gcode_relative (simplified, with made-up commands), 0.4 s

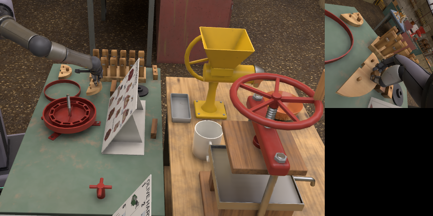R 492 -196 85, 0 0 -100, 33 94 0, 11, tips 13 27 104, 20 49 105, 5 51 105, -8 35 48. Base. Camera 300 -1901 1225, 25 76 -60, 96 -27 6

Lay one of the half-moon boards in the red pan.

G91 G1 X-33.6 Y-88.8 Z38.1 A1.1 B2.6 C2.5 S0.0
M100 (ring) 0.0 0.9 -0.8
